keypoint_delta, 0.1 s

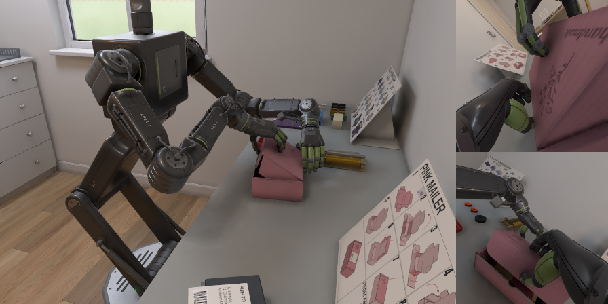R 133 464 1026, 26 94 23, 96 -27 4, 55, tips 16 9 125, 21 78 125, 4 80 125, -13 77 122, -28 78 109. L 262 540 1029, -1 95 -30, 15 30 94, 37, tips 15 -21 124, 21 -73 126, 4 -73 125, -13 -73 121, -27 -75 109. Base. Camera 590, 0 42 91, 100 1 0

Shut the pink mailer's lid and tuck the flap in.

R504511499518496500487504498t499510500i500498500m500499500r500499500l500500500 L498501500499499495500501504t500500500i501501499m500500500r500500500l500501501 B500500500
